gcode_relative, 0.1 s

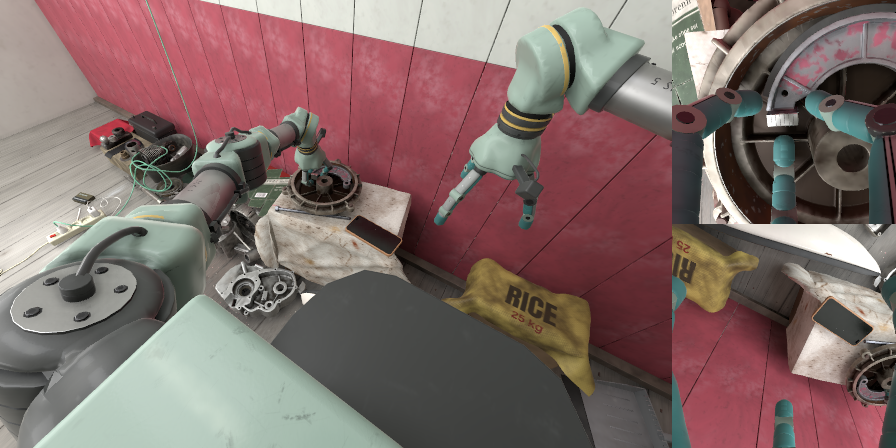R 521 29 687, 0 0 -100, 0 100 0, 142, tips 0 -82 147, 71 41 147, -71 41 147. L 656 513 428, 28 12 -95, 60 -79 8, 37, tips 0 27 147, 23 -13 147, -23 -13 146. Camera 89 45 1050, 53 36 -77, 56 -83 0

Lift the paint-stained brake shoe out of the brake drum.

T2 G91 G1 X0.0 Y0.0 Z0.0 A0.0 B0.0 C0.0 S37.0
